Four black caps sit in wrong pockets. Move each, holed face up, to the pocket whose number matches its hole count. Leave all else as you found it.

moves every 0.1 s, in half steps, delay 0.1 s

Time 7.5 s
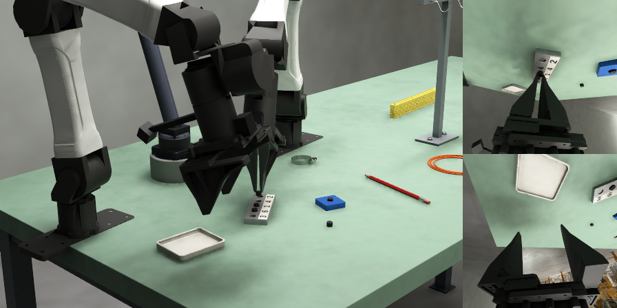C518 R495606517537592488533499594075 L509622567489585448595494470009

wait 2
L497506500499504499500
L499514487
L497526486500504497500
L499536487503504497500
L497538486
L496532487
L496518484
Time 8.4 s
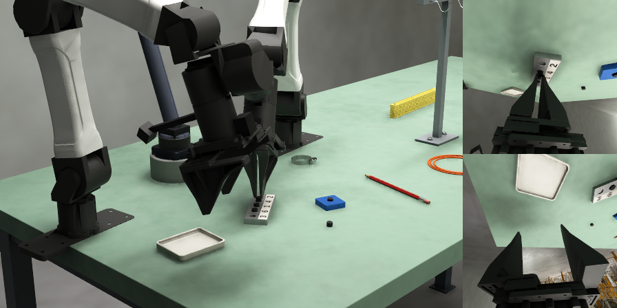C518 R495606517537592488533499594075 L509624566490585449595493470009

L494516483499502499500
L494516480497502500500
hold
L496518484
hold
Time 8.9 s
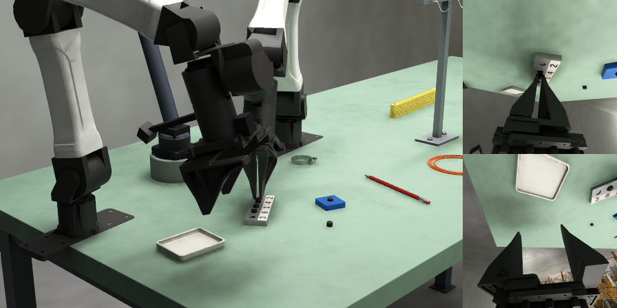C518 R495606517537592488533499594075 L508624565489585448595493470009

hold
L497496492496500501500
L497478494493500501500
L497472494
hold
L497472494493500501500
hold
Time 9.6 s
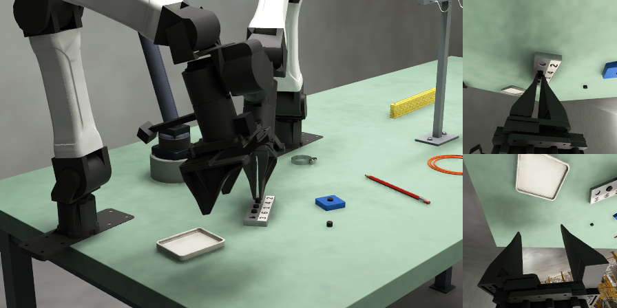C518 R495606517537592488533499594075 L508624565489584447595493470009

hold
L497478497
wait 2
L500500508503500500500
L500516517511500497500
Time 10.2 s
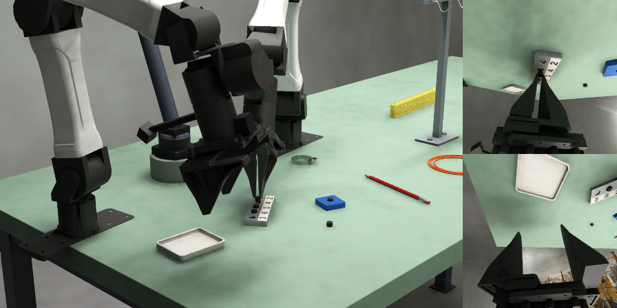C518 R495605517537592488533499594075 L508623565489584446595493470009

L502520518
L503520517
L501520504507500499500
L497520492501500499500
L497516486500500500500
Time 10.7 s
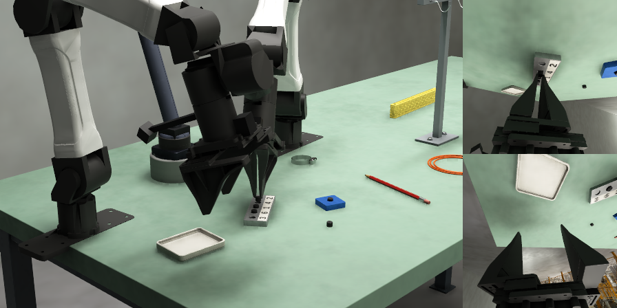C518 R495605517537592488533499594075 L509624566490585448595493470009

L496512482497500500500
L496514479
L496514479496500501500
hold
hold
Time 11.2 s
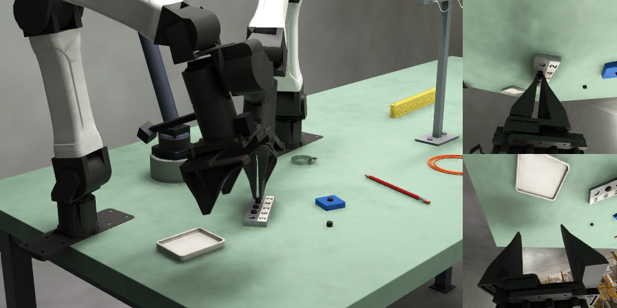C518 R495605517537592488533499594075 L509624565490584447595493470009

hold
hold
hold
hold
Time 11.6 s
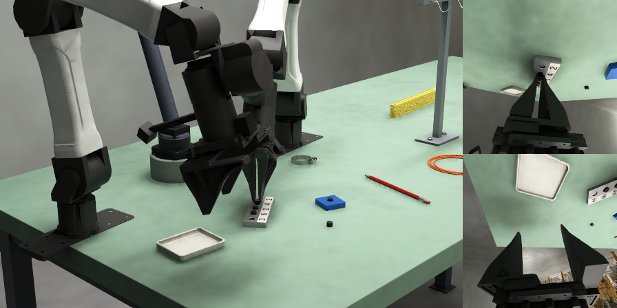C518 R495605517537592488533499594075 L508625564489584447595493470009

L499508499501500499511
L500508503504500499500
L501508504
L503504503503500500500
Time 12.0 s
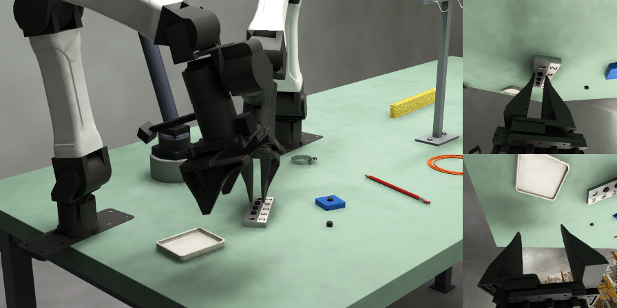C518 R495605517537592488533499594075 L508625564489584447595493470020

L500484497496500501500
L499462493489500503500
L496452490486500503500
L496448484484500504500
L493452462482500507500
L488466438483500509500
L485484421
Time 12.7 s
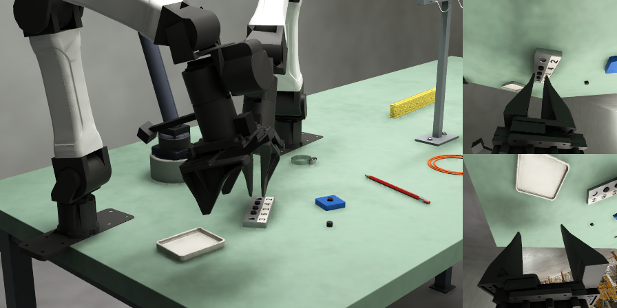C518 R495605517537592488533499594075 L508621563489582444595493470020

L484494408486500509500
L485512415492500506500
L491524438
L496522459
